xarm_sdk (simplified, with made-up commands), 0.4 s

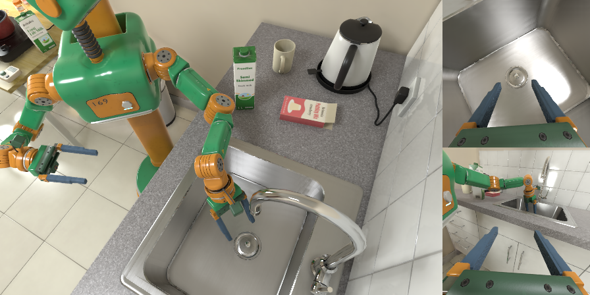R 295 -94 862, 28 94 -19, 96 -28 3, 80. L 533 284 769, 40 19 -90, 41 -91 -1, 67. Camera 731 247 1500, -53 5 -85, 21 97 -8
right.set_servo_cartesian([295.4, -93.9, 862.2, 169.5, -79.0, 84.1])
right.set_gripper_position(850)
left.set_servo_cartesian([533.4, 283.6, 769.1, -179.6, -26.2, 24.0])
left.set_gripper_position(712)

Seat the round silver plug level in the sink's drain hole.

right.set_servo_cartesian([295.6, -93.9, 862.2, 169.2, -78.9, 84.3])
left.set_servo_cartesian([511.6, 273.8, 796.0, -179.5, -24.3, 24.5])
left.set_gripper_position(744)
